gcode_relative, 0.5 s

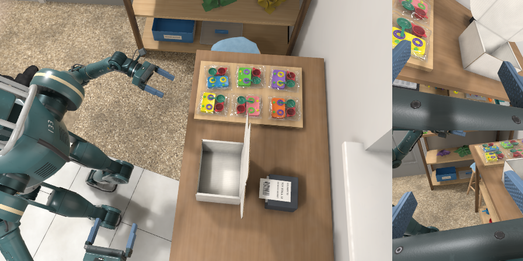R 430 -159 271, -13 98 -17, 98 15 14, 110. L 380 397 184, 96 -11 -24, 0 -92 40, 110. Base. Camera 742 -209 1319, -15 37 -92, 95 31 -3

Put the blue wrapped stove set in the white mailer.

M100 (base) 114.3 79.0 10.3
